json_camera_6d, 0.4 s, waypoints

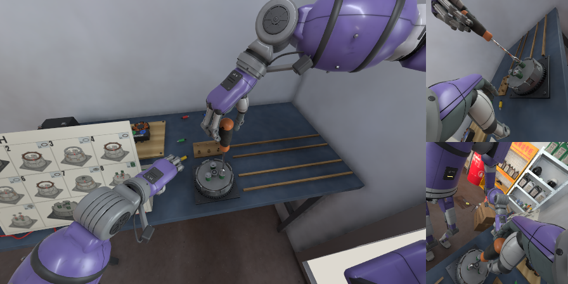R 33 -28 390, 1 67 74, -88 37 -32, 44, tips 15 18 124, 24 76 125, 6 76 125, -10 40 66. L -135 116 496, -8 31 95, -58 76 -30, 70, tips 15 -4 125, 21 -89 125, 4 -89 125, -12 -90 122. Base. Camera 538, 0 -68 -74
{"right": {"position": [0.033, -0.028, 0.390], "rotation": [0.484, 0.645, -0.591, -0.875, 0.367, -0.316], "gripper": 0.044, "thumb": [0.015, 0.018, 0.124], "index": [0.024, 0.076, 0.125], "middle": [0.006, 0.076, 0.125], "ring": [-0.010, 0.040, 0.066]}, "left": {"position": [-0.135, 0.116, 0.496], "rotation": [0.810, 0.573, -0.123, -0.581, 0.757, -0.299], "gripper": 0.070, "thumb": [0.015, -0.004, 0.125], "index": [0.021, -0.089, 0.125], "middle": [0.004, -0.089, 0.125], "ring": [-0.012, -0.090, 0.122]}, "base": [0.000, 0.000, 0.000]}

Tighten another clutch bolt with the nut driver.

{"right": {"position": [0.033, -0.028, 0.390], "rotation": [0.986, 0.120, -0.117, -0.168, 0.734, -0.658], "gripper": 0.043, "thumb": [0.015, 0.018, 0.124], "index": [0.023, 0.076, 0.125], "middle": [0.006, 0.076, 0.125], "ring": [-0.010, 0.040, 0.065]}, "left": {"position": [-0.135, 0.116, 0.496], "rotation": [0.810, 0.573, -0.124, -0.581, 0.757, -0.299], "gripper": 0.070, "thumb": [0.015, -0.005, 0.125], "index": [0.021, -0.090, 0.125], "middle": [0.004, -0.090, 0.125], "ring": [-0.012, -0.090, 0.122]}, "base": [0.000, 0.000, 0.000]}
